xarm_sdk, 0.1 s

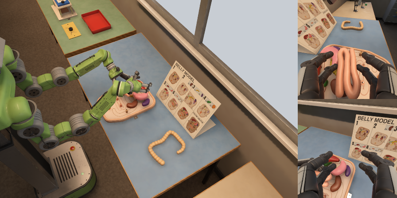R 714 -146 259, 74 34 -58, 41 -91 0, 71, tips 18 -44 147, 18 43 147, -18 38 147, -18 -38 147. L 639 -29 139, 18 -80 -57, -98 -21 -1, 70, tips 18 43 147, 18 -43 147, -18 -33 148, -18 31 148. Base. Camera 290 -974 1316, 30 53 -79, 87 -49 0
right.set_servo_cartesian([714.0, -145.6, 258.6, -179.6, -54.3, 24.0])
right.set_gripper_position(479)
right.move_thumb(18.4, -43.8, 146.5)
right.move_index(18.4, 43.2, 147.1)
right.move_middle(-18.4, 38.1, 146.9)
right.move_ring(-18.4, -38.3, 147.0)
left.set_servo_cartesian([639.3, -29.2, 139.4, -178.5, -55.0, -79.0])
left.set_gripper_position(472)
left.move_thumb(18.4, 43.0, 146.8)
left.move_index(18.4, -43.0, 147.1)
left.move_middle(-18.4, -32.6, 147.9)
left.move_ring(-18.4, 31.4, 147.6)
base.move(0.0, 0.0, 0.0)

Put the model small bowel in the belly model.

right.set_servo_cartesian([714.0, -145.5, 258.7, -179.6, -54.3, 24.0])
right.move_thumb(18.4, -43.4, 146.5)
right.move_index(18.4, 42.9, 147.1)
right.move_middle(-18.4, 38.5, 146.9)
right.move_ring(-18.4, -38.0, 147.0)
left.set_servo_cartesian([588.5, -42.1, 122.7, -179.8, -55.1, -91.9])
left.set_gripper_position(471)
left.move_thumb(18.4, 43.1, 146.8)
left.move_index(18.4, -43.2, 147.1)
left.move_middle(-18.4, -19.4, 145.8)
left.move_ring(-18.4, 18.1, 145.0)
base.move(0.2, -0.2, 0.0)
